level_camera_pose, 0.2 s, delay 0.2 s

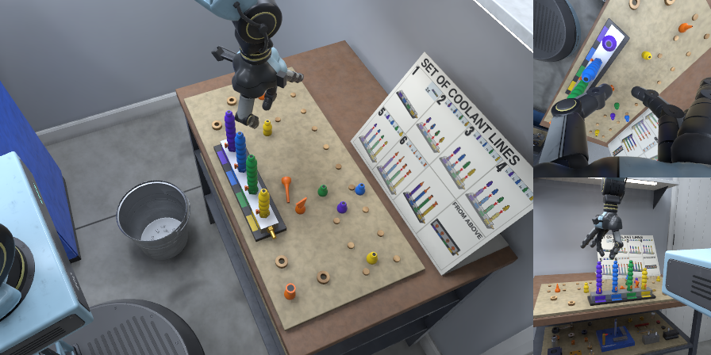R -14 745 681, 3 100 8, 52 -8 85, 32, tips 0 -29 176, 30 124 158, 0 26 178, -30 123 159. Base. Camera 957, 0 83 56, 100 0 0
R497686420503600508552492585032t500500500i500500500m500500500r500500500 B500500500

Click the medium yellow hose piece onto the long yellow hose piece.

R500702440503600506554493584032t500499499i500501499r500502498
